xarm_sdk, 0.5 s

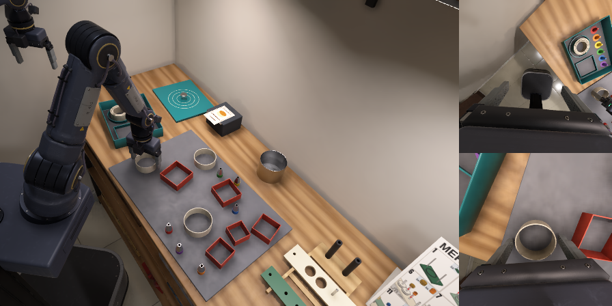R 325 -346 899, 1 0 -100, -26 -97 0, 95. L 472 57 1154, 0 0 -100, 0 -100 0, 110. Base. Camera -399 -638 1791, 68 -1 -73, 11 -99 12
right.set_servo_cartesian([325.5, -346.0, 898.5, -180.0, -0.4, -14.8])
right.set_gripper_position(732)
left.set_servo_cartesian([472.3, 57.1, 1153.7, -179.9, 0.1, 0.0])
left.set_gripper_position(850)
base.move(0.0, 0.0, 0.0)

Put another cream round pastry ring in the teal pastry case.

right.set_servo_cartesian([325.5, -346.6, 906.2, -180.0, -0.5, -14.9])
right.set_gripper_position(585)
left.set_servo_cartesian([472.5, 57.1, 1153.6, -179.9, 0.1, 0.0])
base.move(0.2, 0.1, 0.0)
